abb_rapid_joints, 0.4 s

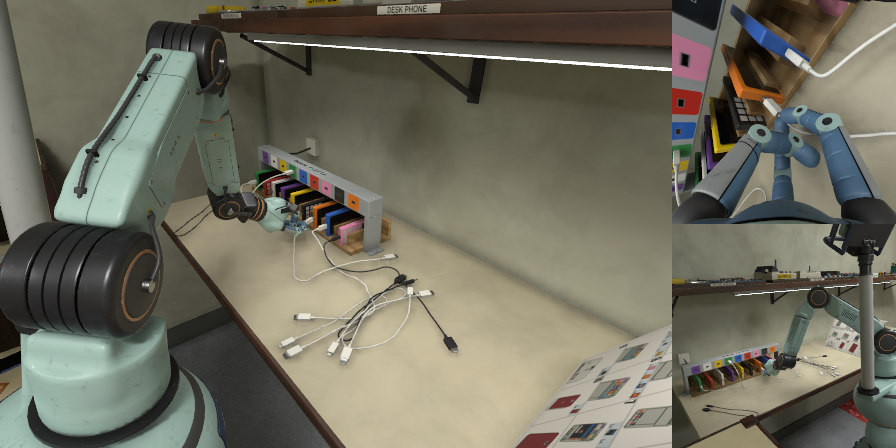R joints -50 46 110 60 -50 157, 484 367 41, 84 3 -54, -54 -2 -84, 11, tips 0 29 103, 6 0 143, -5 0 142. Torso joints 287. Base. Camera -15 -441 536, 54 70 -46, 80 -60 1
MoveAbsJ [-49.6,46.5,109.7,60.3,-50.3,156.7], vmax, fine, tool0;
g_MoveTo 10.6;
Set_thumb [0.0,28.9,102.6];
Set_index [5.8,0.2,142.8];
Set_middle [-5.3,0.0,142.3];
Set_torso [287.3];
Set_base [0.0,0.0,0.0];

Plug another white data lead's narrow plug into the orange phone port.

MoveAbsJ [-48.2,42.3,108.1,69.9,-39.5,145.6], vmax, fine, tool0;
g_MoveTo 0.0;
Set_thumb [0.0,29.6,102.5];
Set_index [-2.2,-1.4,138.6];
Set_middle [2.1,-1.2,138.5];
Set_base [-0.1,0.0,0.0];
